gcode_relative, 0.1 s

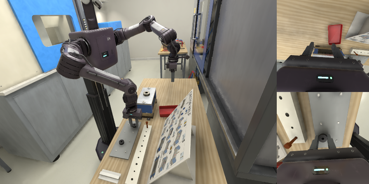R 434 -227 33, 0 0 -100, -97 -24 0, 28. L 589 104 238, 0 0 -100, 25 -97 0, 62. Base. Camera 806 -739 624, -45 75 -49, 88 47 -10

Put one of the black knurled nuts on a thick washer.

T1 G91 G1 X0.7 Y7.8 Z16.9 A-0.1 B0.1 C2.4 S0.0
T2 G91 G1 X-0.1 Y-0.4 Z0.1
